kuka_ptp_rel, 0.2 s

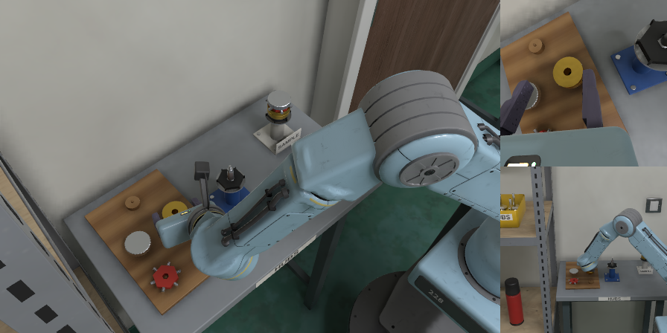R joints 32 45 -4 104 -99 57 -55, 440 -449 92, -22 -79 -57, -96 27 -1, 65. Torso joints 531. Camera 650 -51 805, -39 -45 -80, -75 66 0

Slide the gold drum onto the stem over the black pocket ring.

PTP_REL {A1 -0.02, A2 0.17, A3 0.02, A4 -0.23, A5 0.07, A6 0.05, A7 -0.11}
